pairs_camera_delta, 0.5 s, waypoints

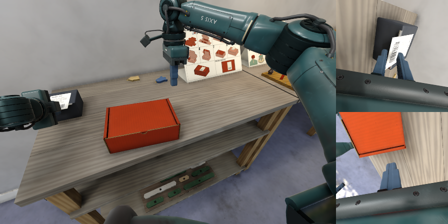R 20 -105 500, 2 82 57, -25 -54 80, 0. L -411 -13 522, -30 -6 95, -21 -97 -12, 22. Base. Camera 408, 0 -77 -64

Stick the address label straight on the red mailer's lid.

R: grip=+1 | L: position x=+0 y=+0 z=-1 rotation rx=+0.0 ry=-0.1 rz=+0.0 grip=-22 | base forward=+0 left=+0 turn_left=+0.0
